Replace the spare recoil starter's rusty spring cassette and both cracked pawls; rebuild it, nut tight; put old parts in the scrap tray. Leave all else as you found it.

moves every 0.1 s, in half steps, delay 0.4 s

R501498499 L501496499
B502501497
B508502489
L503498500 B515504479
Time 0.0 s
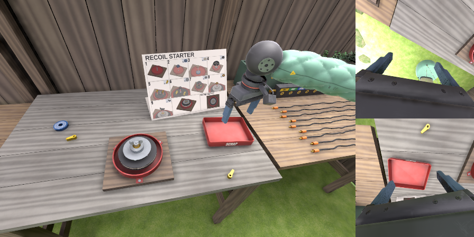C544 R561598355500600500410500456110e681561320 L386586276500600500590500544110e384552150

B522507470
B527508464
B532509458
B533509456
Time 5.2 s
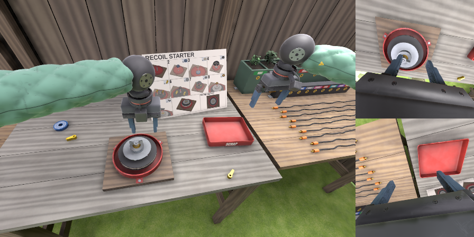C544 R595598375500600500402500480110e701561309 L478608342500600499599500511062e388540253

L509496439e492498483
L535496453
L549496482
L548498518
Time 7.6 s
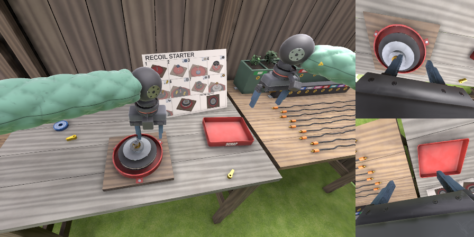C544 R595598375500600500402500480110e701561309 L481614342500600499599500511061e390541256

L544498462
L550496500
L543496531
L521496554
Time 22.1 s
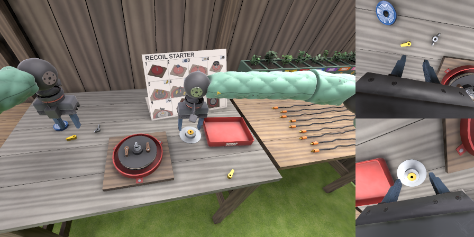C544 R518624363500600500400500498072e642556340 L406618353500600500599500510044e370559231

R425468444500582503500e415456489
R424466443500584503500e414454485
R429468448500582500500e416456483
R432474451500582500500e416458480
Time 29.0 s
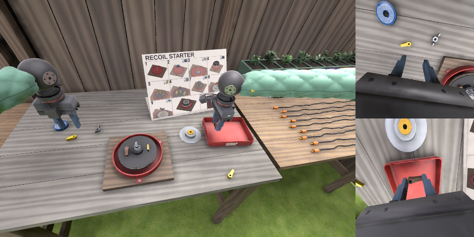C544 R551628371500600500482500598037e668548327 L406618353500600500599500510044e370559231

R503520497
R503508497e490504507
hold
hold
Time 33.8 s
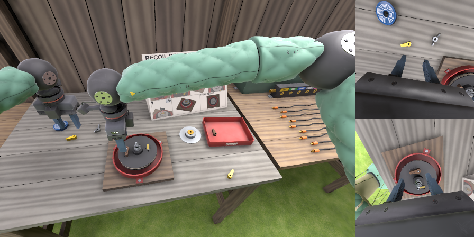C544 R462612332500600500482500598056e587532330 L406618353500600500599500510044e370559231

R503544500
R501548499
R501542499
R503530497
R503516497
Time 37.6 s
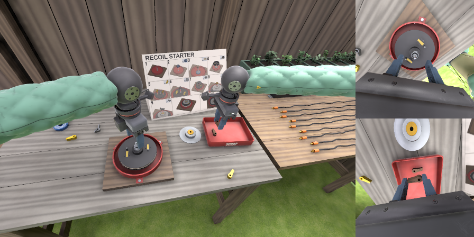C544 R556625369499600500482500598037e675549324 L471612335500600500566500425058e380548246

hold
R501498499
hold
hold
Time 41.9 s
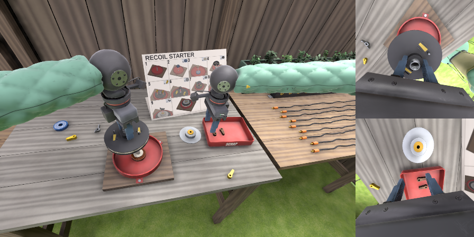C544 R535618361500600500482500598056e655541329 L460601333500600500566500425038e376549237

R388464451e388484509 L403556479e470556448
R387464450e384486505 L400556479e472556447
R388464451e383490501 L400556479e477554450
R384468450e377492498 L410558480e481550457
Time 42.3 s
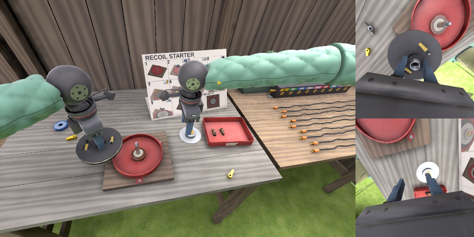C544 R509611351500600500482500598056e633534332 L438613328500600500566500425038e367561223

R385476451e377498495 L433560484e488540470
R411512461 L461552490
R448566474 L485538495
R485600492 L500520500
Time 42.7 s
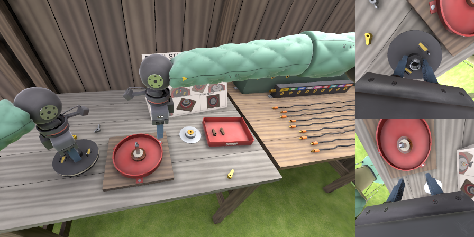C544 R484605340500600500482500598056e609529331 L416626324500600500566500425038e362573210

R499606499e468554525 L506508500
R501586499e474544519
R503562497 L502498496
R503534497
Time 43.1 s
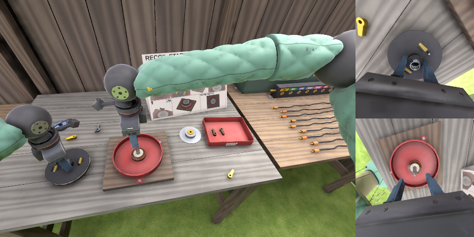C544 R471616335500600500482500598056e595534332 L411635323500600500566500425038e361577207

R503518497
hold
R503500500
hold
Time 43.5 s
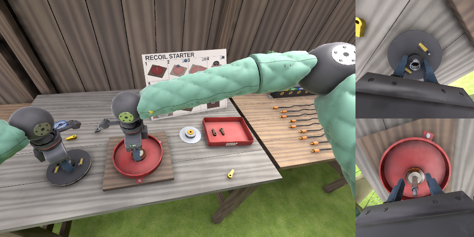C544 R471631335500600500481500598056e593540335 L411636323500600500566500425038e360577207

hold
hold
hold
hold
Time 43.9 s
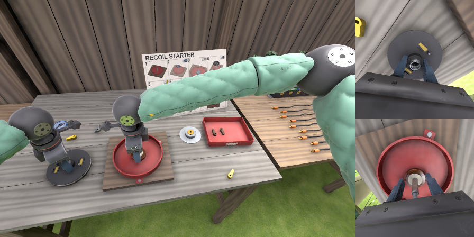C544 R471632335500600500482500598056e593541335 L411636323500600500566500425038e360577207

L503496500
R504496499
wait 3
R501498499500500500460 L503498497500500500520
R501498499500500500460
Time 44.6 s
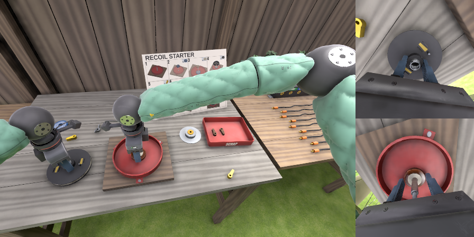C544 R471632335500600500482500598056e593541335 L411636323500600500566500425038e360577207

R501496499500500500460
R501496499500500500465
hold
hold
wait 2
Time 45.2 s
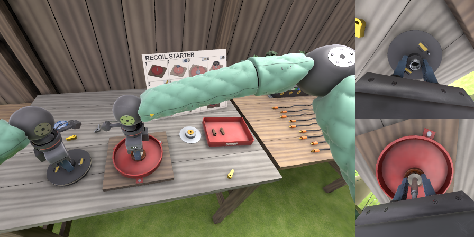C544 R471632335500600500482500598035e593541335 L411636323500600500566500425038e360577207

R503478497 L503474500
R503444497 L501440501
R504410499 L488420519e509470524
R504388499e503462480 L466426551e514462544
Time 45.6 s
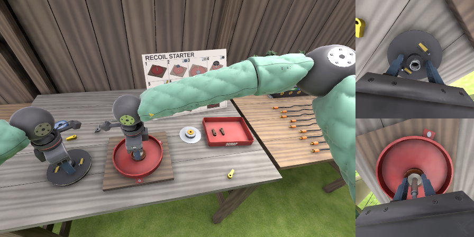C544 R471632335500600500482500598034e593541335 L411636323500600500566500425058e360577207

R521388499 L448450582500500500518e519462567
R554418499 L436486596
R586462498 L430508604
R603512499 L432514603e526488588
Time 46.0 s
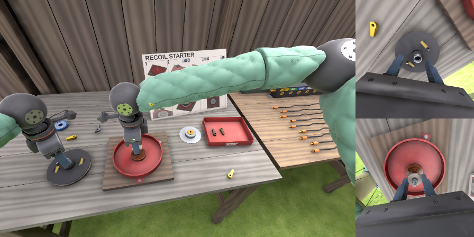C544 R471619335500600500482500598035e595537334 L409625326500600500566500425058e361574208

R613542498 L429516605e531488597
R613552495e589522510 L432514603e532494599
R612552493e589524507 L439520587e531504591
R611552495e589530504 L454524565
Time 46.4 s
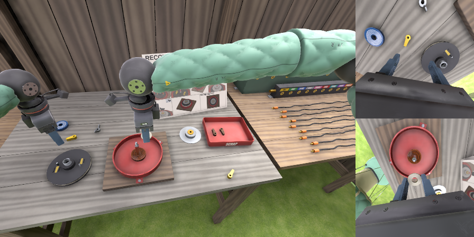C544 R487607335500600500482500598034e612529331 L393623350501600499566499425076e366568226

R612552496e590536503 L472524540
R613552498e591538500 L488512517
R596550497e574536499 L499500501
R571548496
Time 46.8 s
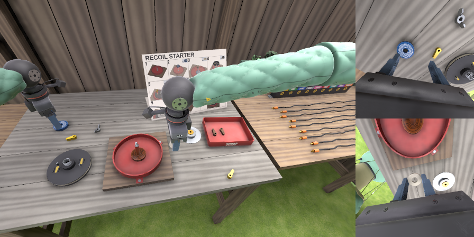C544 R507617334500600500481500598034e628532331 L381627367501600500566499425076e371566239

R540536498 L501500499
R518518499
R504504499
hold
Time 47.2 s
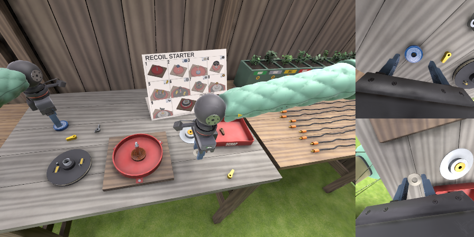C544 R530630334500600500482500598034e652539329 L378629371500600500566500425076e372568244

hold
hold
hold
hold
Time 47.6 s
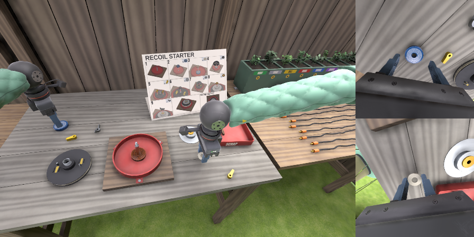C544 R532633334500600500482500598034e653540330 L378630372500600500566500425076e373568244

R501514499 L501514501
R501530499 L501530504
R501534499 L501538504
R501524499 L501534501
R503512497 L503520497
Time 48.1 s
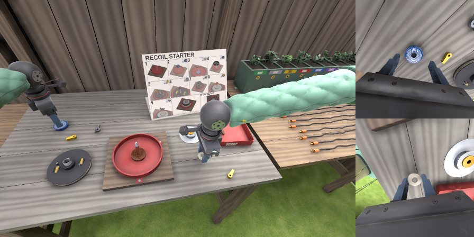C544 R532633334500600500482500598034e653540330 L378630372500600500566500425076e373568244

R503504497 L502506496
R503502497
hold
hold
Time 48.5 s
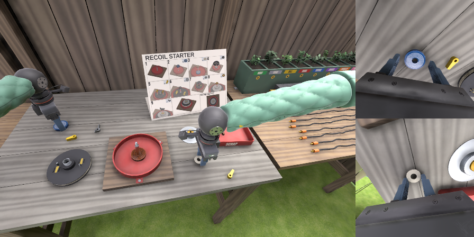C544 R532640334500600500482500598033e652544332 L378639373500600500566500425076e372571245

hold
R501498499500500500523
L503496497
hold
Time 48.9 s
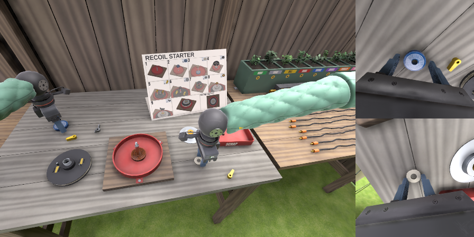C544 R532640334500600500482500598033e652544332 L378639372500600500566500425076e372572245

hold
hold
hold
R496480498e487494501
R482450498e479480498
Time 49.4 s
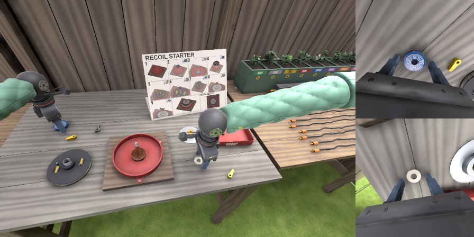C544 R532640334500600500482500598056e652544332 L378639372500600500566500425076e372572245

R455428499e456472500
R424426501e425472508
R402432498500500500520e405476513
R392438500e394480512
R392440500e394484510
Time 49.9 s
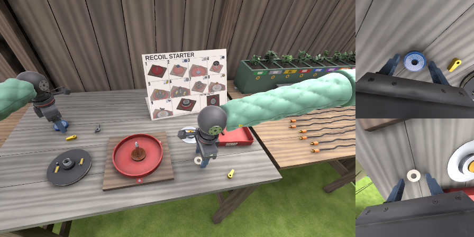C544 R530636334500600500482500598056e651542331 L378639372500600500566500425076e372572245

R395442500501500501500e394488507
R392444500e391492504
R390448499e385498501
R390462499e383506501
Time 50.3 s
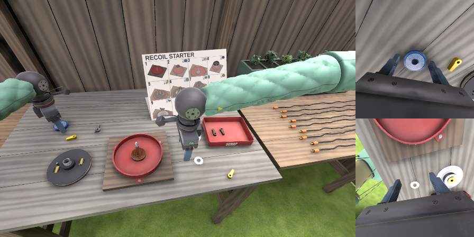C544 R511622334500600500482500598076e633534332 L378640372500600500566500425076e372572245

R398482500e390514502
R425516499
R466558499
R497586500
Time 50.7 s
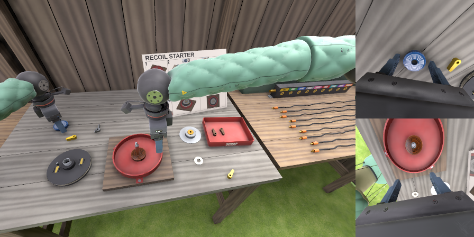C544 R487610335500600500482500598076e611530331 L378639372500600500566500425076e372572245

R506594500e478552523
R503582497e474546519
R502558496e478538515
R501534499e484530512
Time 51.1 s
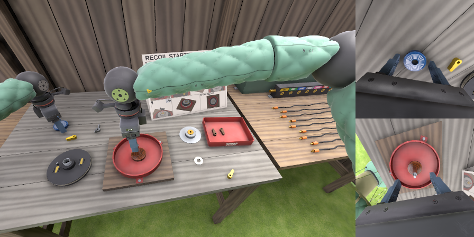C544 R471617335501600500482500598076e595535333 L378640372500600500566500425076e372571245

R503516500
R504504499
hold
hold
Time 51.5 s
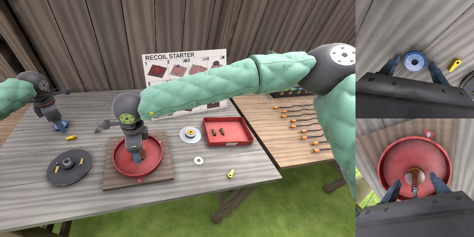C544 R471632335500600500482500598076e593541335 L378639372500600500566500425076e372571245

hold
R501496499500500500460 L501496499499500501460
R501496499500500500460 L501496499499500501460
R501498499500500500460 L504496499500500500460
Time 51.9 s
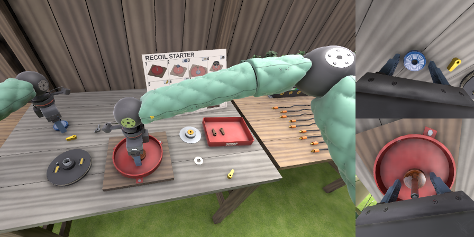C544 R471634335500600500482500598076e593541336 L378639372500600500566500425076e372571245

R501498499500500500460 L503496497500500500460
R501498499500500500490 L501496499500500500490
R501498499500500500490 L501496499501500501490
R503476497500500500490 L509478497501500501490e508494514
R503440497 L519446491e508482509
